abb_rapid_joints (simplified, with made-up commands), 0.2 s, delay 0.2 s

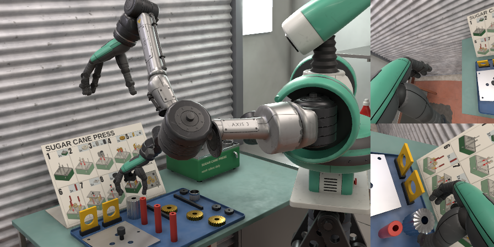R joints 49 19 -48 66 32 -58 21, 627 -100 103, 1 0 -100, 97 23 1, 66, tips 15 6 124, 23 87 125, 7 88 125, -10 40 66, -21 39 60. L joints 89 41 -44 95 62 -109 38, 505 208 526, 0 0 -100, -100 0 0, 96, tips 15 12 123, 21 -106 124, 4 -106 125, -13 -107 122, -28 -104 102. Torso joints 447. Base. Camera -48 1209 739, 33 -91 -26, -94 -33 -4
T_ROB_R: MoveAbsJ [48.7,18.7,-48.4,66.2,32.2,-57.9,21.1], v10, fine, tool0;
T_ROB_R: g_MoveTo 66.2;
T_ROB_R: Set_thumb [14.9,6.4,123.9];
T_ROB_R: Set_index [23.3,87.4,125.0];
T_ROB_R: Set_middle [6.6,87.7,125.0];
T_ROB_R: Set_ring [-9.7,40.4,66.0];
T_ROB_R: Set_little [-21.3,39.3,59.9];
T_ROB_L: MoveAbsJ [88.9,40.9,-44.3,95.2,62.4,-108.8,38.3], v10, fine, tool0;
T_ROB_L: g_MoveTo 96.0;
T_ROB_L: Set_thumb [15.1,12.0,123.1];
T_ROB_L: Set_index [21.1,-105.7,124.2];
T_ROB_L: Set_middle [4.0,-106.2,125.3];
T_ROB_L: Set_ring [-12.5,-106.9,121.5];
T_ROB_L: Set_little [-28.1,-104.4,102.2];
Set_torso [446.6];
Set_base [0.0,0.0,0.0];

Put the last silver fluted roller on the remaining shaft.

T_ROB_R: MoveAbsJ [48.4,18.9,-48.4,66.3,32.2,-57.5,21.1], v10, fine, tool0;
T_ROB_R: g_MoveTo 66.5;
T_ROB_R: Set_index [23.7,87.2,125.0];
T_ROB_R: Set_middle [6.6,87.5,125.0];
T_ROB_R: Set_little [-21.1,38.5,59.6];
Set_base [0.1,0.1,0.0];
